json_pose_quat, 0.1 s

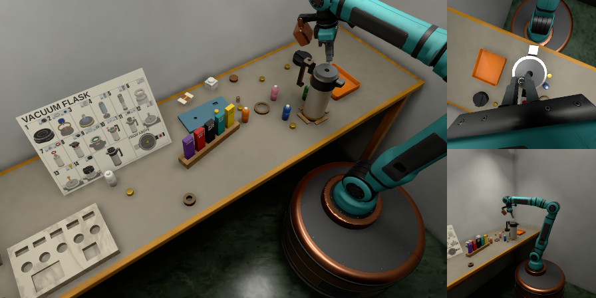R 380 64 282, -22 -21 -95, -67 75 -1, 15. Camera -294 839 1017, 53 -28 -80, -46 -89 1
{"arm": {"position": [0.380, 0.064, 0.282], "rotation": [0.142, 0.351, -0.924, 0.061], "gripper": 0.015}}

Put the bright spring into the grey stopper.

{"arm": {"position": [0.365, 0.073, 0.276], "rotation": [0.148, 0.314, -0.936, 0.052], "gripper": 0.011}}
